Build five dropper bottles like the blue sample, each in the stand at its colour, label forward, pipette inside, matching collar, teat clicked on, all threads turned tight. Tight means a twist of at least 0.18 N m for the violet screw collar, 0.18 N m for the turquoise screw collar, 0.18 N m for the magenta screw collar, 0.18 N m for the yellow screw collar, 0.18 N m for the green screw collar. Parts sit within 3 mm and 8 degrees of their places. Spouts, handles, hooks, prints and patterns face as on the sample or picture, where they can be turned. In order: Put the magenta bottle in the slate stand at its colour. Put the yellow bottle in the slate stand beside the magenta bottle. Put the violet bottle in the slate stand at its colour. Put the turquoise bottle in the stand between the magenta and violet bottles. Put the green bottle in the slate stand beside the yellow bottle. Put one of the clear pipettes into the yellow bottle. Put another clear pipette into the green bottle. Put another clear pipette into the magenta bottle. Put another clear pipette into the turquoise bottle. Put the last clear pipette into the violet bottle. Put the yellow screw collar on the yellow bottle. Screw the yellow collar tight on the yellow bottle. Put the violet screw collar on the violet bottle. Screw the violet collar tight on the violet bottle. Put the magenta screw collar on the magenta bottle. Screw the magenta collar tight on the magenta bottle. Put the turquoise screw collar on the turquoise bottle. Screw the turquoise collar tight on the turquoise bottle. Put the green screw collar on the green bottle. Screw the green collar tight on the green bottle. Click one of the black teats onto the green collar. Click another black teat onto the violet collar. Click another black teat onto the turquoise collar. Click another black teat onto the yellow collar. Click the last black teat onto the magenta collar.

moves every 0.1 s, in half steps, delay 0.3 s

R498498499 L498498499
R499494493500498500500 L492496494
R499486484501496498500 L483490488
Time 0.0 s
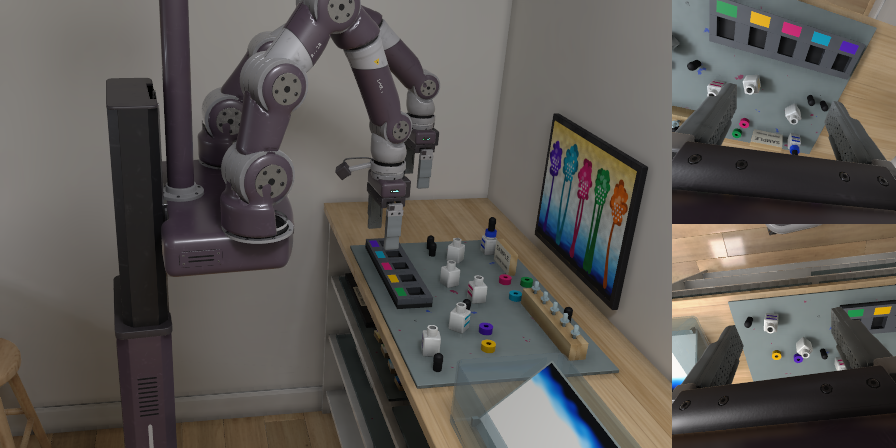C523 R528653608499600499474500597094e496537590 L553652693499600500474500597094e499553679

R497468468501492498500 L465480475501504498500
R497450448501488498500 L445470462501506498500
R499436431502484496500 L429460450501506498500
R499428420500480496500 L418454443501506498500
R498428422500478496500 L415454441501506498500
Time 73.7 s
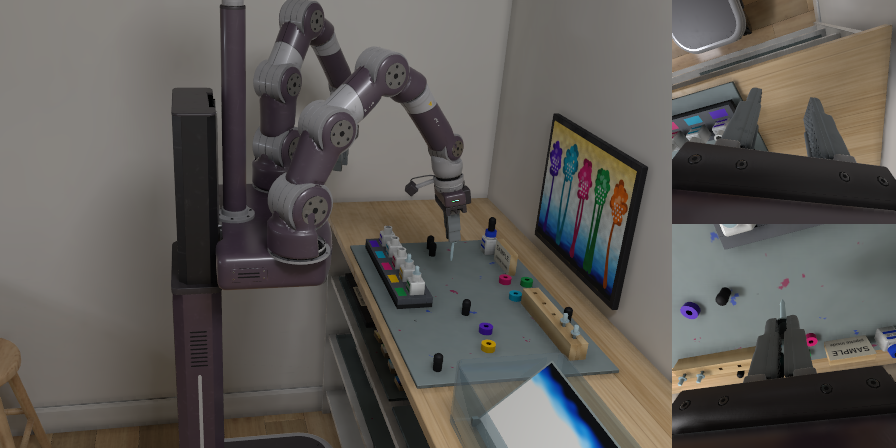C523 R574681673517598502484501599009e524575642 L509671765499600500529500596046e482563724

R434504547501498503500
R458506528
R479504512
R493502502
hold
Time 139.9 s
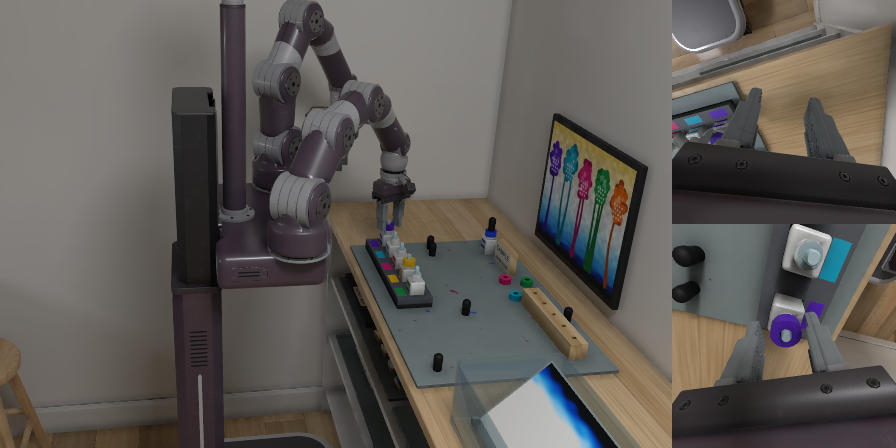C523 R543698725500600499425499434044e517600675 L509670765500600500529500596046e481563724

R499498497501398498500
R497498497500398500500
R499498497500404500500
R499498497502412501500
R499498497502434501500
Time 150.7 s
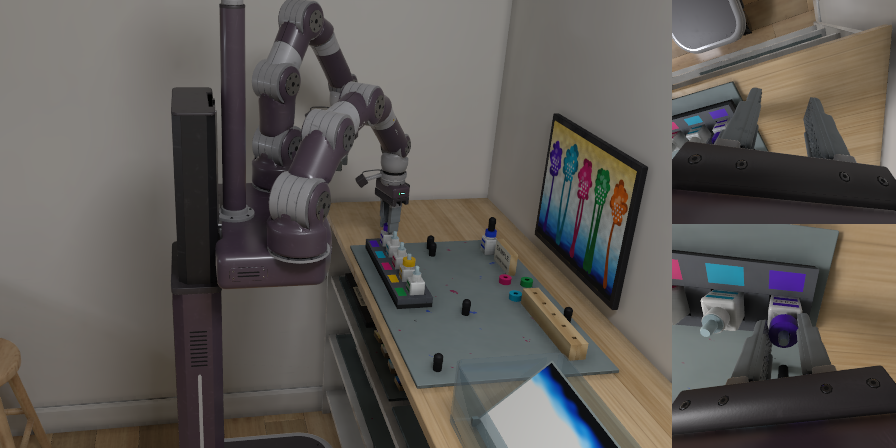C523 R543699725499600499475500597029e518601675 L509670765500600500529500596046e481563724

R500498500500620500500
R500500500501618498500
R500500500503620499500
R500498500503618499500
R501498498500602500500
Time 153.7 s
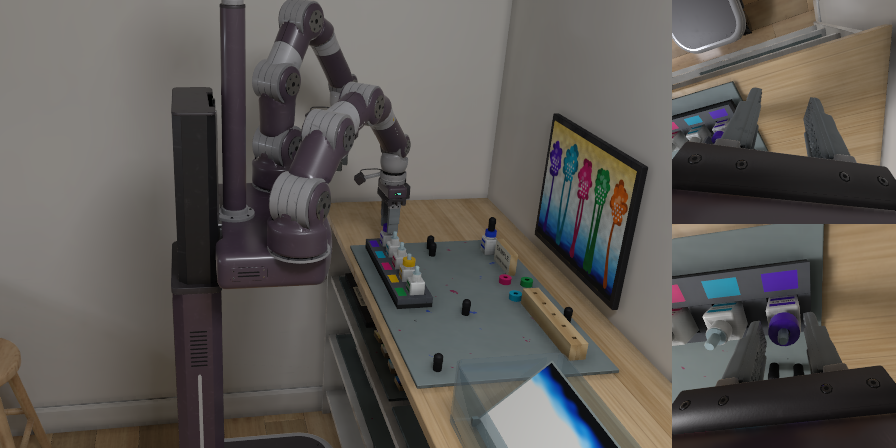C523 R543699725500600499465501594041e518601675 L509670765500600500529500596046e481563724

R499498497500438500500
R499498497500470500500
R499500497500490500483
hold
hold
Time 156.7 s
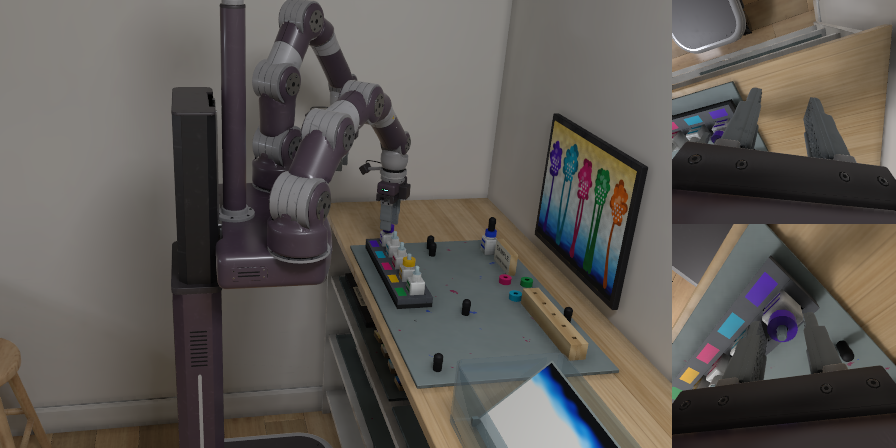C523 R543696725500600499544501590041e517598674 L509670765500600500529500596046e481563724

R575508457499470496500
R592516446498464493500
R599522442498462493500
R602522441499460491500
R604524441499460491500
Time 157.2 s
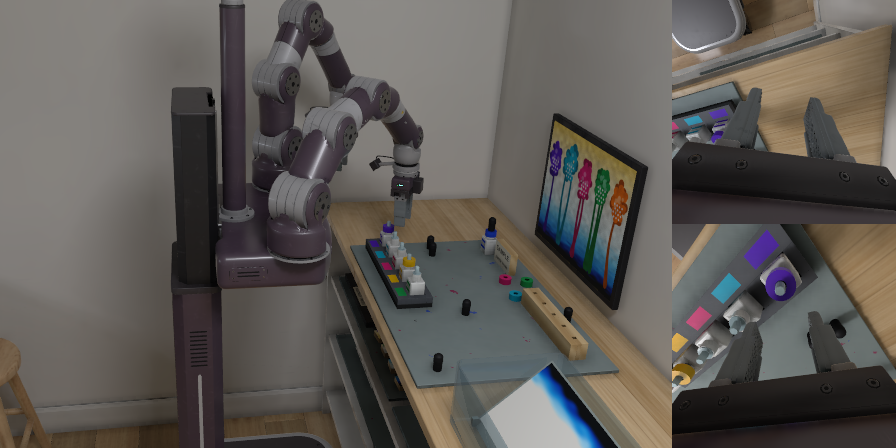C523 R554692719502600499532500595050e522597670 L509670765500600500529500596046e481563724

R604524441499460491500
R604524441499460491500
R604522441501460490500
R601522443503460491500
R601522445503460491500
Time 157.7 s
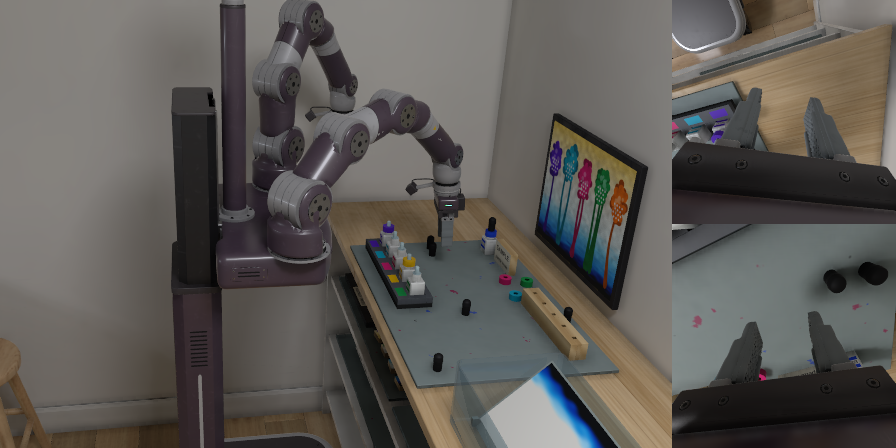C523 R583700703508600500492500600050e538605662 L509670765500600500529500596046e481563724

R592522450501464492500
R579520456501470492500
R553518470502480494500
R530512481501488496500
R513504492
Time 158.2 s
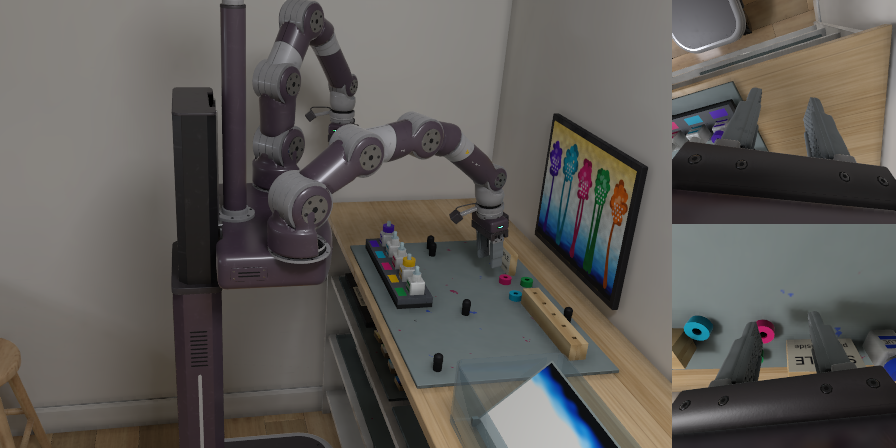C523 R609706689513599506459500591050e551616653 L509670765500600500529500596046e481563724

hold
R498498499501500498500
hold
hold
R498514499
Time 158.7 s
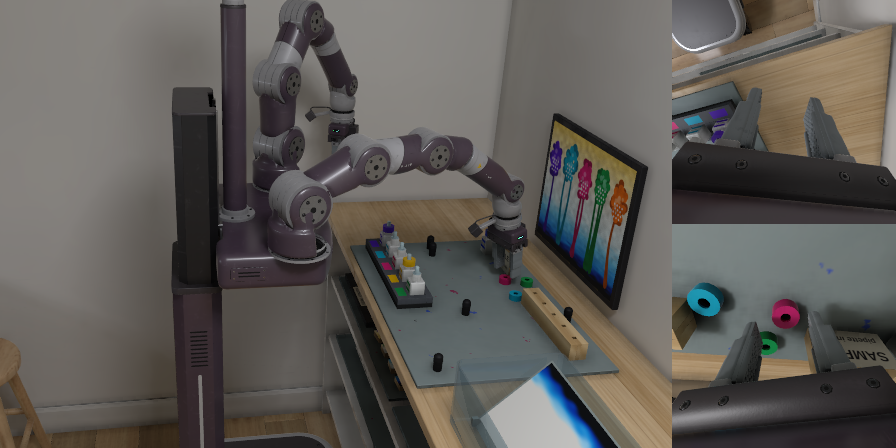C523 R615709686514599508452500587050e553619651 L509670765500600500529500596046e481563724

R499526502
R499530502
R498526499
R499514497
hold
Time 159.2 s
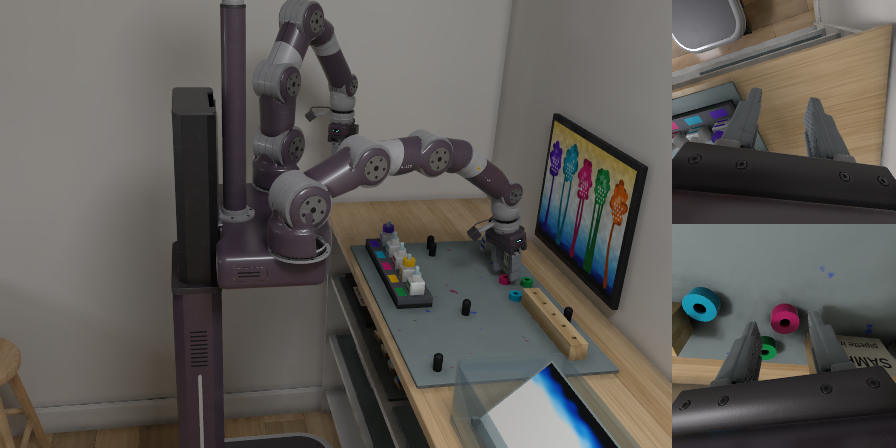C523 R615712686514599508452500587050e554623652 L509670765500600500529500596046e481564724

hold
R496498499500500500460
R498498499500500500460
R499498497500500500468
R499498497
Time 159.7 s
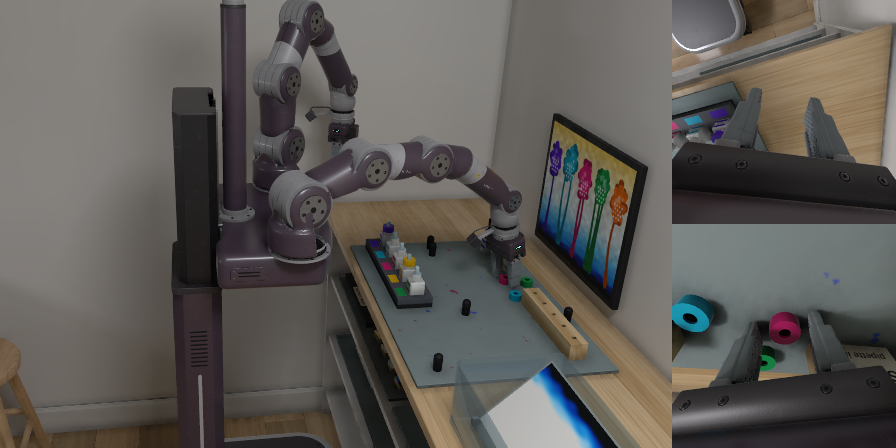C523 R615715686515599508451500587050e554624652 L509670765500600500529500596046e481563724

hold
hold
R499482497
R499462497
R498434499
R494414498500498500500
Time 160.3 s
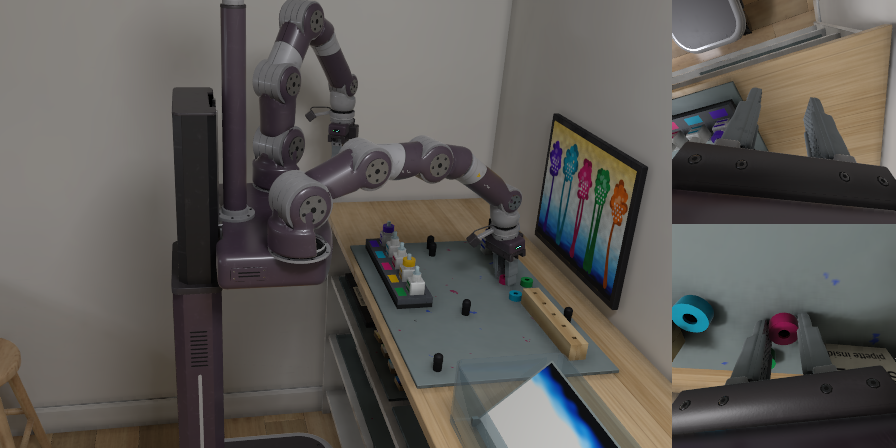C523 R615715686514599508452500587030e554624652 L509670765500600500529500596046e481564724

R481412500500488500500
R463424502500474500500
R435442504499450502500
R406460507499428502500
R384478510499412502500
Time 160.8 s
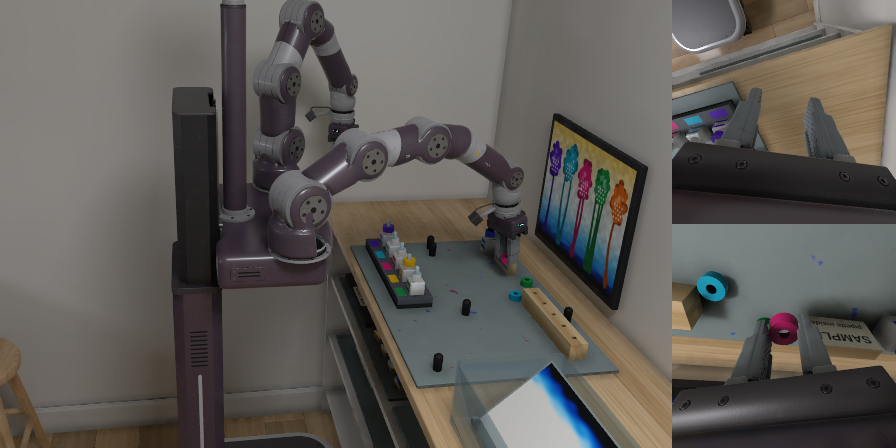C523 R613697687515599509446500584030e549607650 L509670765500600500529501596046e481564724

R371490509499404502500
R368496508499400502500
R368498508499400502500
R370498507499402502500
R375498506499406502500
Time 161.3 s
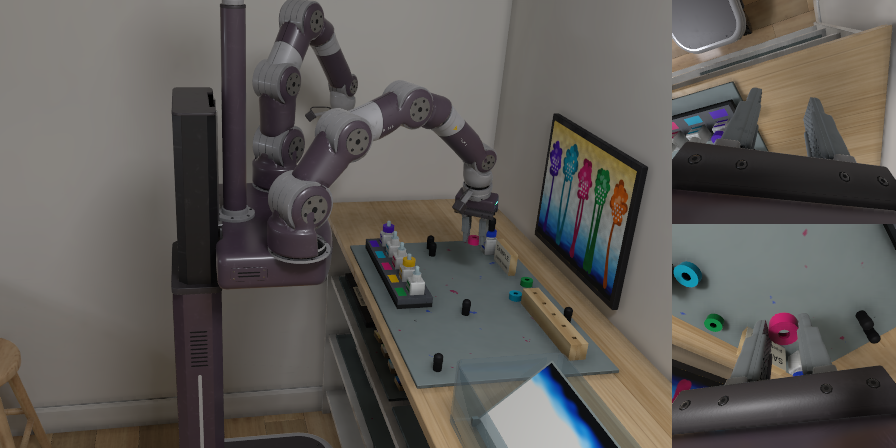C523 R586689689505599516404500528030e535590648 L509670765499600500529501596046e481564724

R390498503499418502500
R410500502501434503500
R441504500501454503500
R464506500499472502500
R484504498
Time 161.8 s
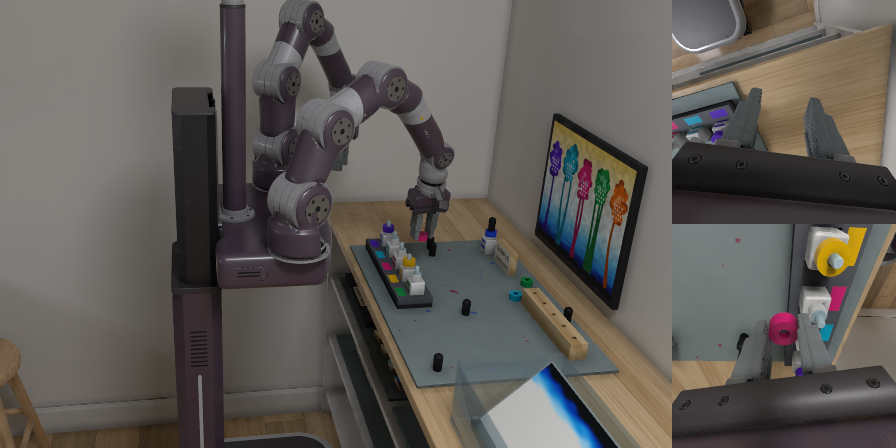C523 R557689691493599515411500454030e525583649 L509670765499600500529501596046e482564724

R492500497500496500500
hold
hold
R499508497
R499516497
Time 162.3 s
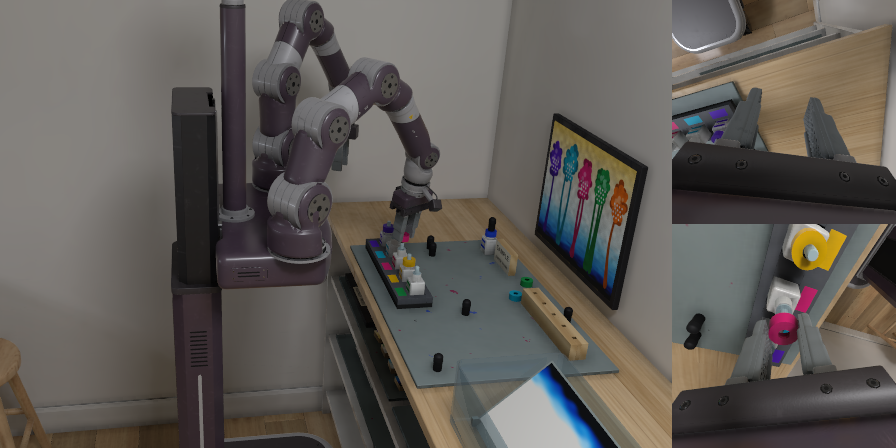C523 R548690691488599512424499435030e522583650 L509671765500600500529500596046e482564724

R499522497
R499524497
R499522497
R499516497
R499512497
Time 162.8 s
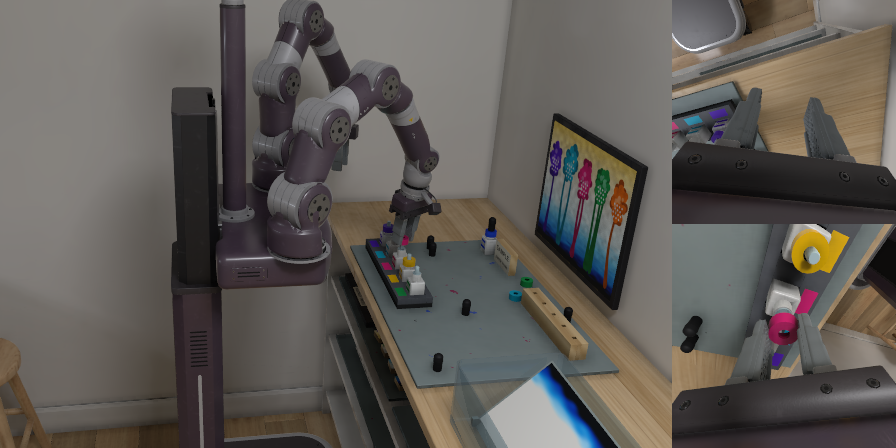C523 R548694691488599512424499435030e523585651 L509670765500600500529500596046e481564724

R499510497502504501500
R498504499502526501500
R501502498500550500500
R499502497500562500500
R499502497500564500500
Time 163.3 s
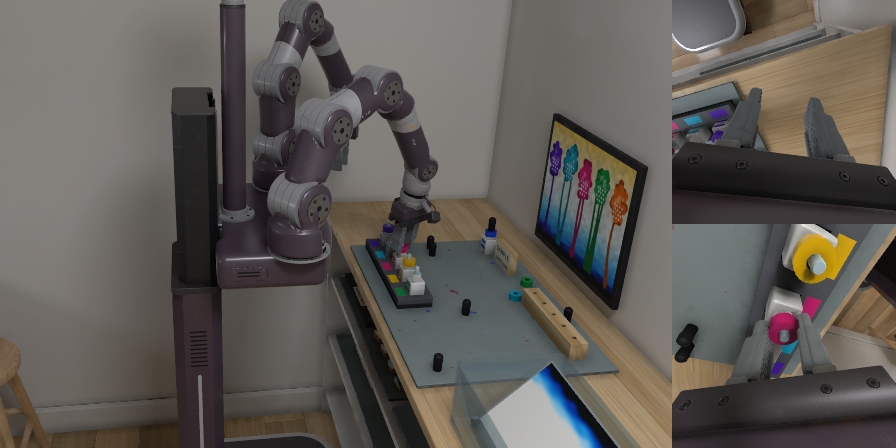C523 R548698691488598513422499437030e524587652 L509670765500600500529500596046e482564724

R499502497500566500500
R501502498500566500500
R501502498500564500500
R501502498500566500500
R501502498500566500500
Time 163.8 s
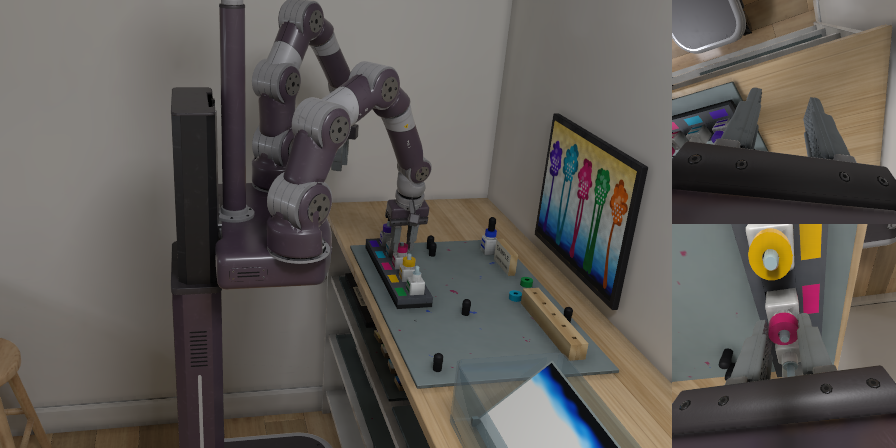C523 R548698691498598517401500489030e522584652 L509670765500600500529500596046e482564724

R499502497500566500500
R499502497500566500500
R499502497502564501500
R501502496501566503500
R499502497499566502500
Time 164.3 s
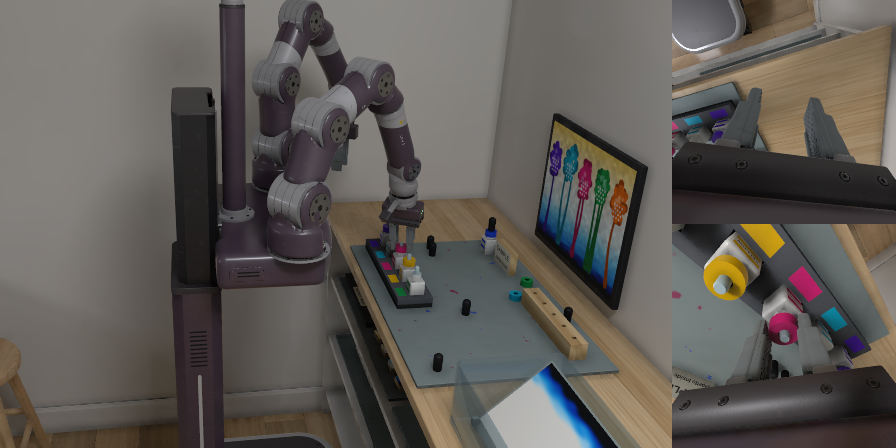C523 R549698691507599515409500541030e520583653 L509670765500600500529500596046e481564724

R499502497500566500500
R499502496500566500500
R499502496500566500500
R499502496500564500500
R499502496500564500500
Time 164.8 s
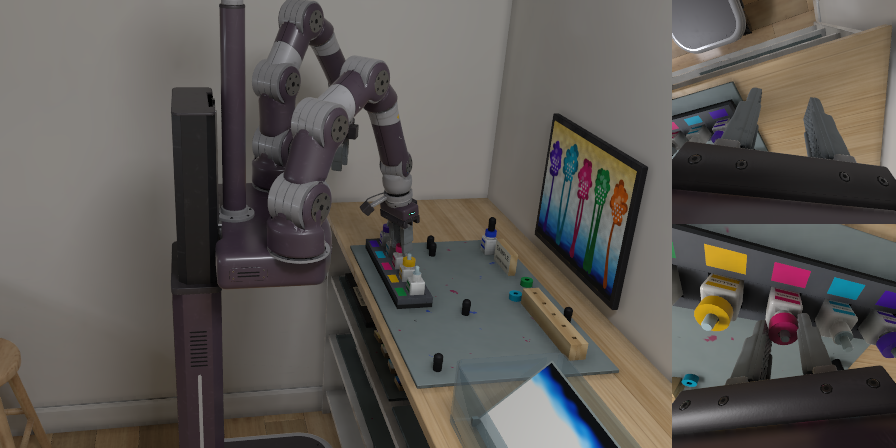C523 R549698691515599508448500585030e517583655 L509670765500600500529500596046e481564724

R499502496500566500500
R499502496500566500500
R499502496500566500500
R499502497500566500500
R497502497500566500500
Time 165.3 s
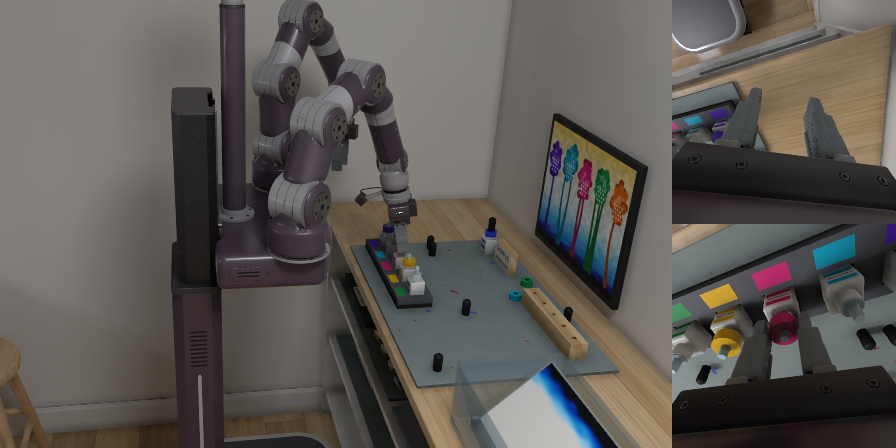C523 R549698691517598497511501599030e516586658 L509670765500600500529500596046e481564724

R498502495500566500500
R498502495502566501500
R499502496502566501500
R499502497500564500500
R499502497500566500500
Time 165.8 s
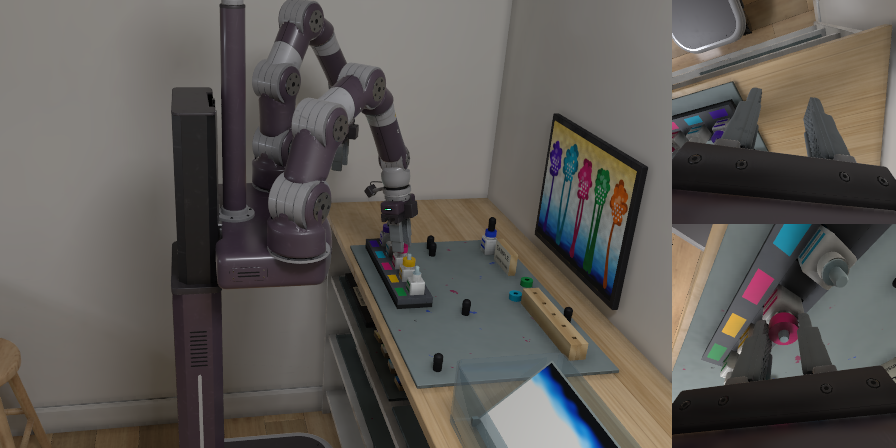C523 R549698691513598488565501576030e517588660 L509670765500600500529500596046e481564724

R497502497500566500500
R497502497500566500500
R499502497500566500500
R499502497500566500500
R497502497500564500500
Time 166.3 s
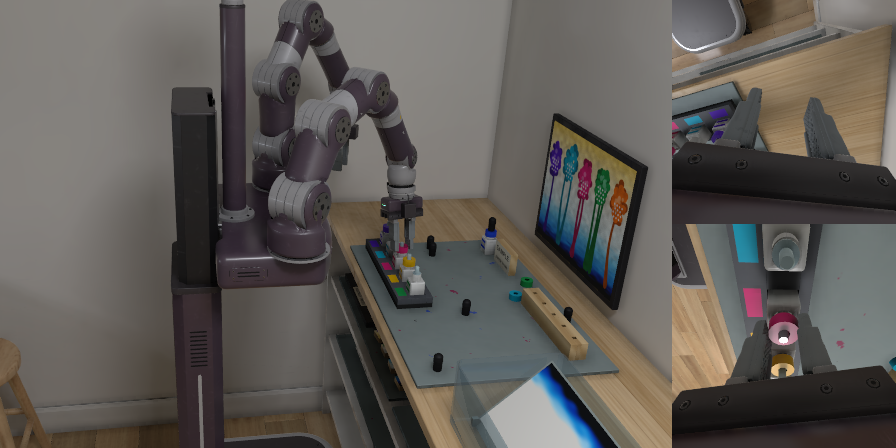C523 R549698691505598483595500533030e519590662 L509670765500600500529500596046e481564724

R497502497500562500500
R499502497500554500500
R499502497500534500500
hold
hold
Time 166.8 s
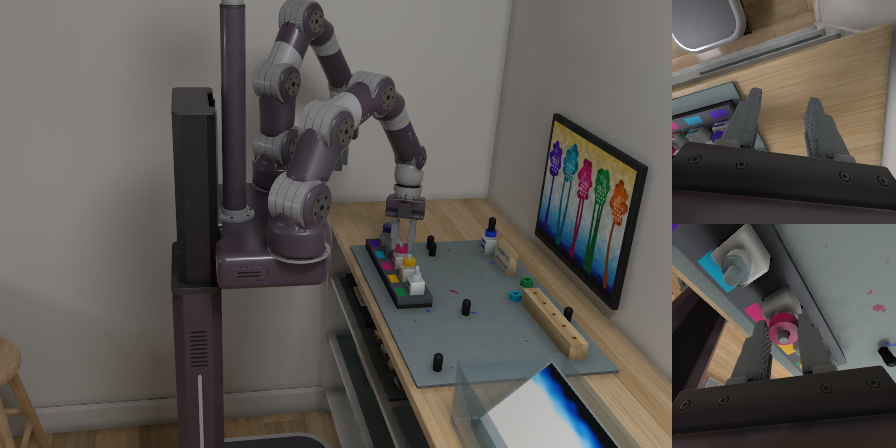C523 R549698691495598482597500475030e522592662 L509670765500600500529500596046e481564724

R499498497
hold
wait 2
R499498497500500500511
hold
R499500497500498500500
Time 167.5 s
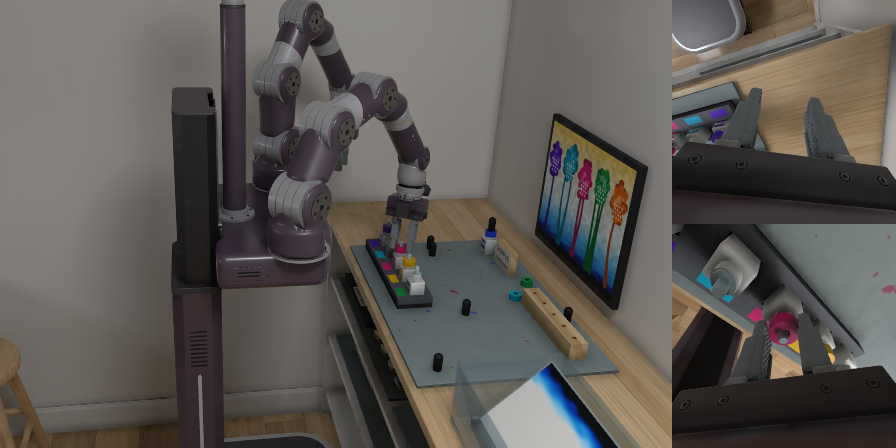C523 R549698691493598483592500461030e523592662 L509670765500600500529500596046e481564724

R501500498503476499500
R501500496503446499500
R501500496503424499500
R501500498503412499500
R501498498504406501500
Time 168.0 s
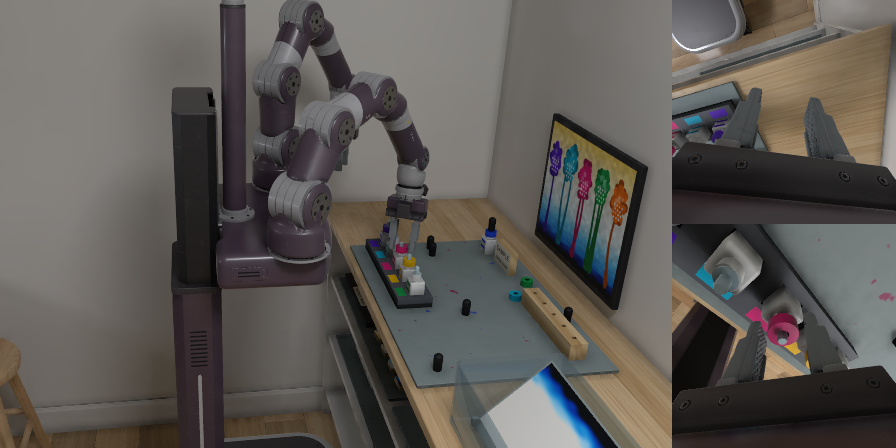C523 R549698691495598483596500473041e523592661 L509670765500600500529500596046e481564724

R503498499504406501500
R502500501502406501500
R501498503502406501500
R500498500502406501500
R500498500501404503500
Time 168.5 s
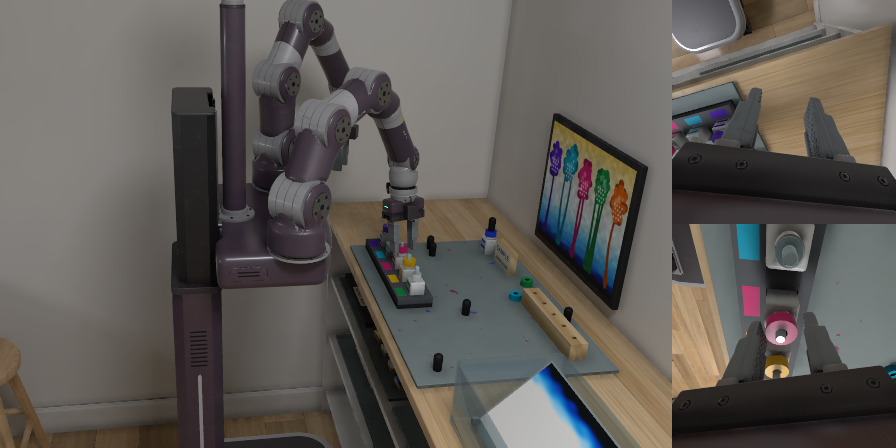C523 R550699691508599488580501560041e519589660 L509670765500600500529500596046e481564724

R500500500501404503500
R500498500501406503500
R498498499501406503500
R498498499499406502500
R498498499499406502500
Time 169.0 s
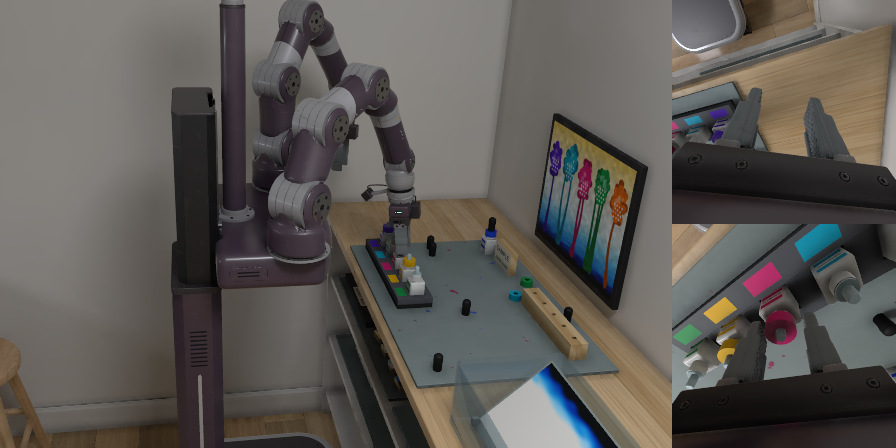C523 R550699692512599498514501599041e518587658 L509670765500600500529500596046e481564724

R496500501499404504500
R496500499497404503500
R496498499497404501500
R496498499497404501500
R497498497498404499500
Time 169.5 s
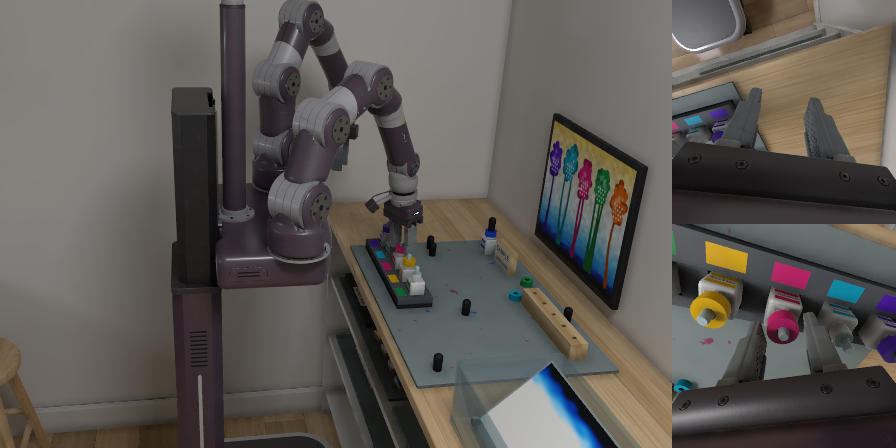C523 R549699692505600506427500569041e520586656 L509670765500600500529500596046e481564724

R497498497498404499500
R497498497498406499500
R499500497496404499500
R498500495496404499500
R498500495496406499500
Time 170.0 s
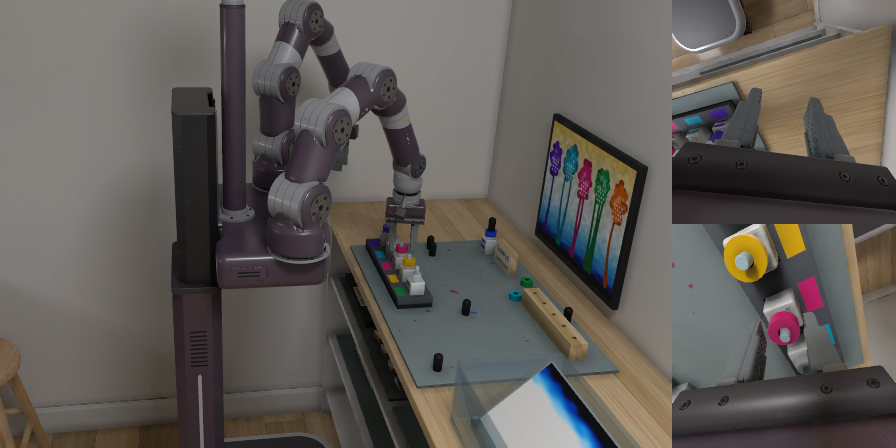C523 R549699692499600506401499488041e522586655 L509670765500600500529500596046e481564724

R499498497499406497500
R499498497499404497500
R498498495499406497500
R499498496499406496500
R499498497499404496500
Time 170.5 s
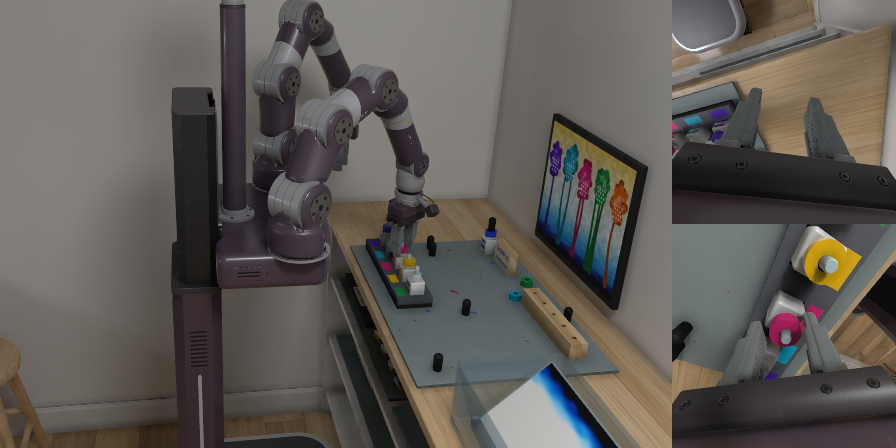C523 R549699692496600502439499421041e522587656 L509670765500600500529500596046e481564724

R499498497501406496500
R499498497501408498500
R499498496501420498500
R501498498501436496500
R501498498501462498500
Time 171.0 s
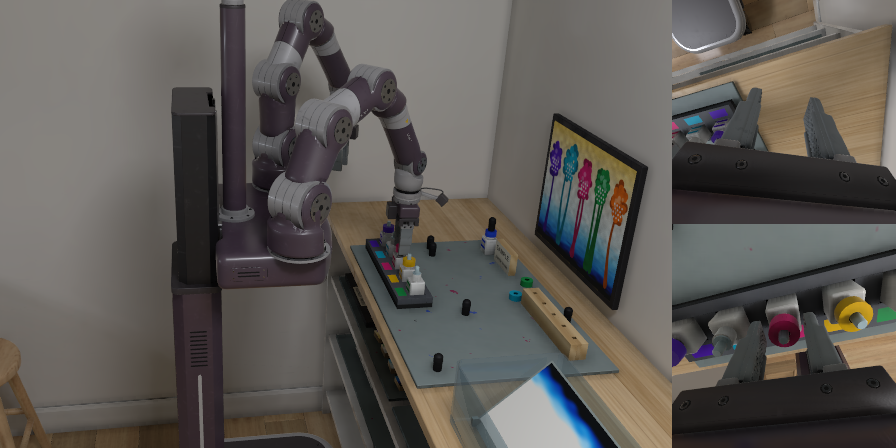C523 R548699691498600499521500402041e522587657 L509670765500600500529500596046e481564724

R499500497500486500483
hold
R498498499
hold
hold
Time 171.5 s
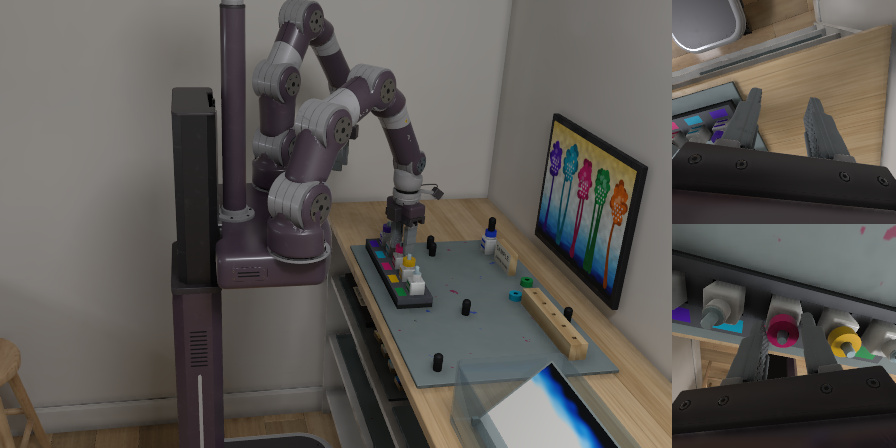C523 R549699691499600499557500418030e521587657 L509670765500600500529500596046e481564724

R499498497502524501500
R499498497502556501490
R499500497500586500500
R498500499500606500500
R498500499500616500500
R499498497500620500500
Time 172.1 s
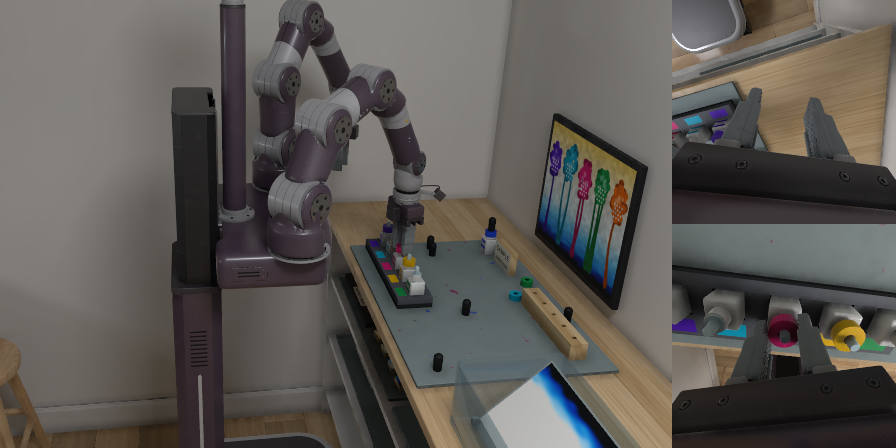C523 R549699691499600500533500406030e521587657 L509670765500600500529500596046e481564724

R499498497500620500500
R501500498500618500500
R501500498500618500500
R501498498500620500500
R501498498501620498500
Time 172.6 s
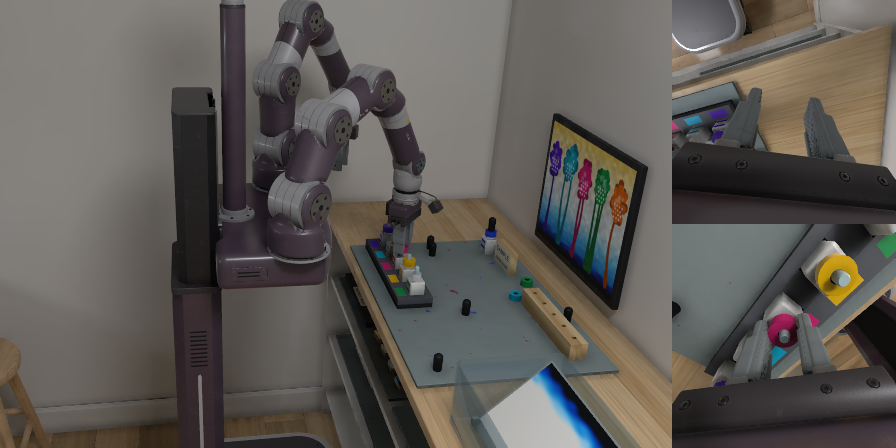C523 R549699691499600499433499426030e521587657 L509671765500600500529500596046e481564724

R501500498501620498500
R499500497500618500500
R499498497500618500500
R499498497500620500500
R499498497500618500500
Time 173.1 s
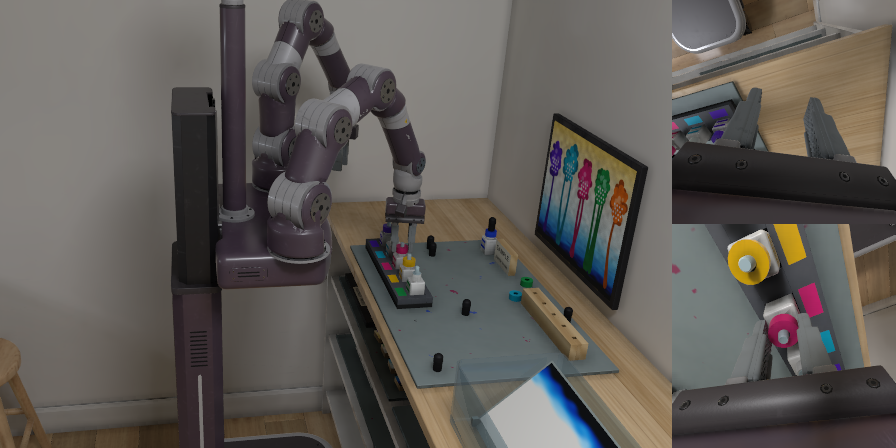C523 R549699691500600499403500525030e521587657 L509670765500600500529500596046e481564724

R499500497500618500500
R499500497500620500500
R499500497500620500500
R499498497500620500500
R499498497500620500500
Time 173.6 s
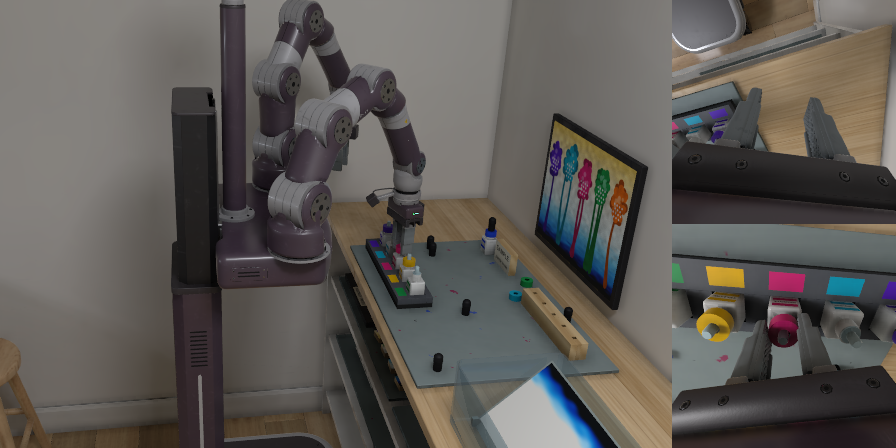C523 R549699691500600500478500598030e521587657 L509670765500600500529500596046e481564724

R499498497500620500500
R499500497500618500500
R497500497500618500500
R497498497500618500500
R499498497500618500500
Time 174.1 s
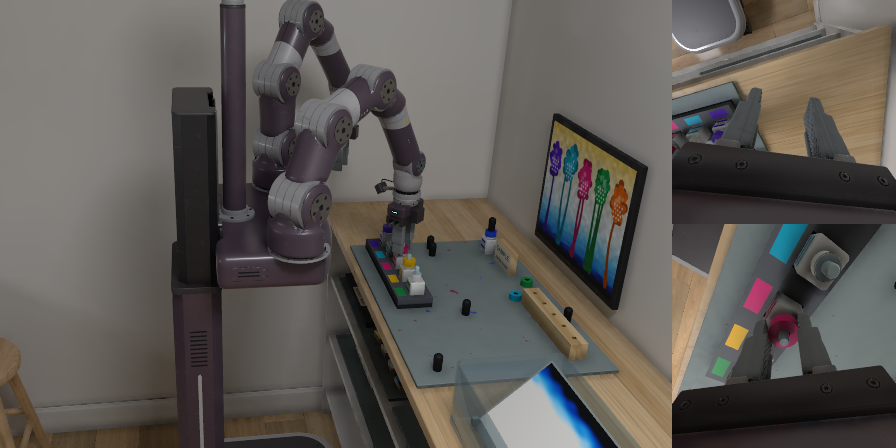C523 R549699691500600499577501564030e521588657 L509670765500600500529500596046e481564724

R499498497499598502500
R499498497500570500500
R499498497500540500500
hold
hold
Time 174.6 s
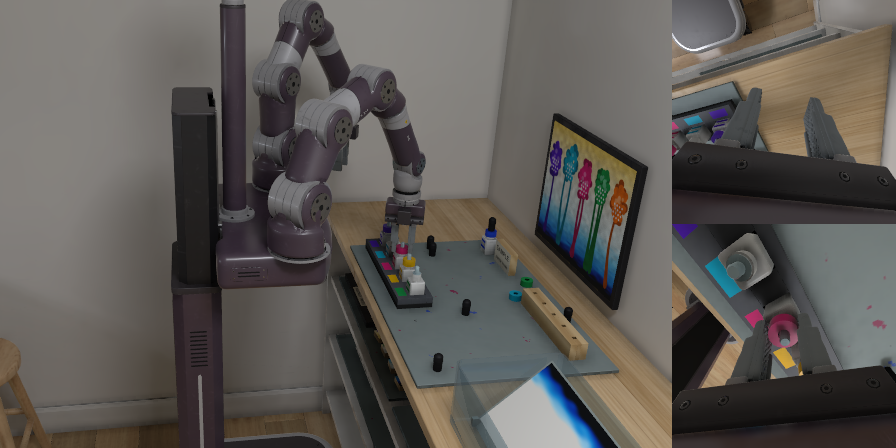C523 R549699691499600499596500472030e521588657 L509670765500600500529500596046e481564724

R499498497500500500511
hold
R499498497500498500500
R499500497500476500500
R499500497500450500500
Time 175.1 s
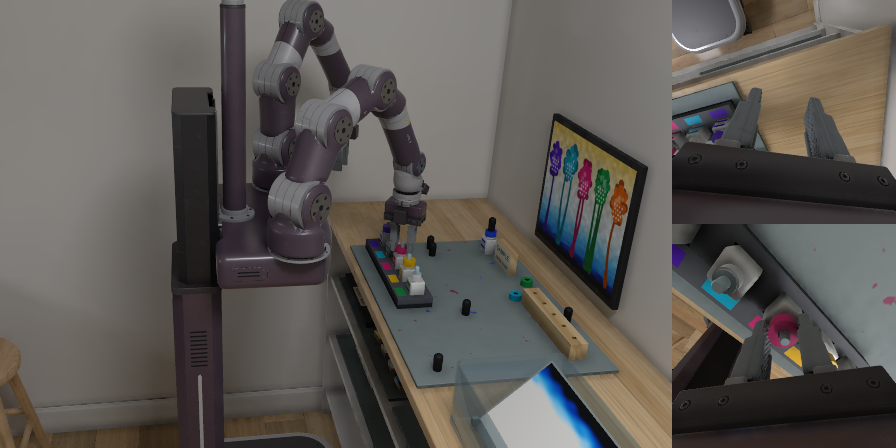C523 R549699691499600499592500460041e521588657 L509670765500600500529500596046e481564724

R498498499500422500500
R498498499500400500500
R499498497503390499500
R499498497502390501500
R499498497500390500500
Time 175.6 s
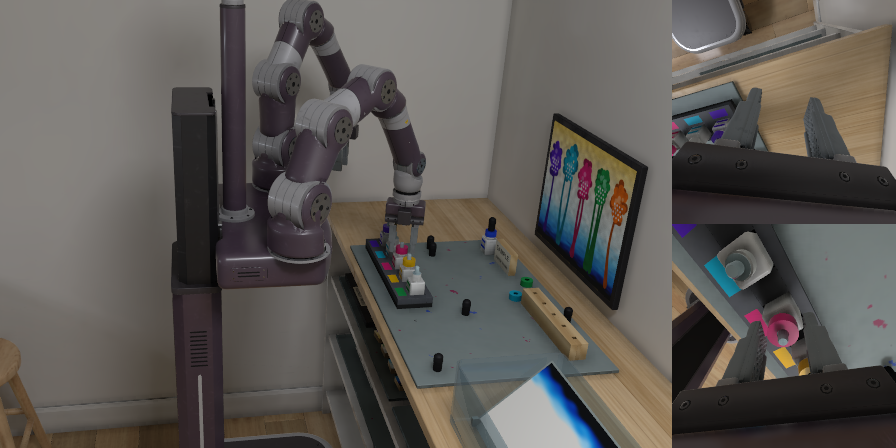C523 R549699691499600499600501493041e521588657 L509670765500600500529500596046e481564724

R499498497500390500500
R499500497500388500500
R499498497501390498500
R499498497501390498500
R498498499500390500500
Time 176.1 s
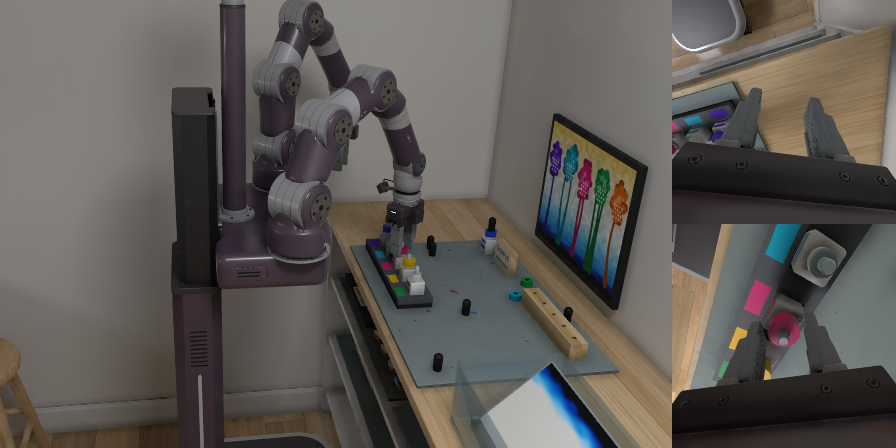C523 R549699691499600500551501586041e522588657 L509670765500600500529500596046e481564724

R498500499500390500500
R499498497500390500500
R499498497500390500500
R499498497500390500500
R499498497501390498500
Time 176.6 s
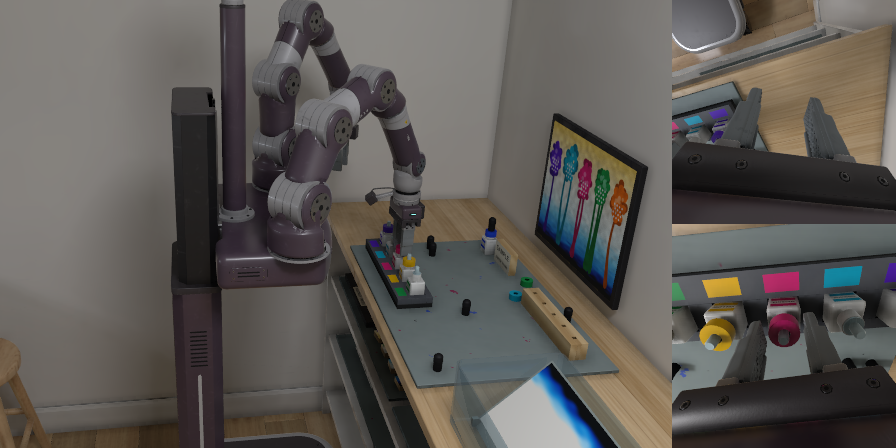C523 R549699691499600500453500588041e521588657 L509670765500600500529500596046e481564724

R499498497501390498500
R499498497500388500500
R499500497500388500500
R501500498501390498500
R501498498501392498500
